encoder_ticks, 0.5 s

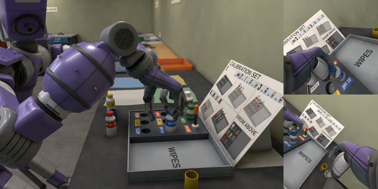R joints 96 59 -34 98 69 -91 17, 562 -324 233, 0 0 -100, 99 17 0, 44, tips 15 17 124, 24 76 125, 6 76 125, -10 40 66. L joints 119 12 -88 77 60 -69 55, 629 -59 119, -1 0 -100, -97 26 1, 20, tips 15 -28 124, 24 -63 125, 7 -62 125, -10 -42 56. Torso joints 388. Base. Camera 493 -816 480, 3 93 -36, 100 -4 -3
3142,2718,1657,3167,2833,1013,2238,44,15,17,124,24,76,125,6,76,125,-10,40,66,3402,2185,1046,2922,2732,1263,2674,20,15,-28,124,24,-63,125,7,-62,125,-10,-42,56,388,0,0,2048

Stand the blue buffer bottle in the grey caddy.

3142,2718,1657,3166,2833,1013,2237,43,15,17,124,24,75,125,6,77,125,-10,40,66,3390,2186,1042,2922,2721,1271,2679,5,17,-48,118,22,-53,122,6,-53,122,-10,-42,57,388,0,0,2048
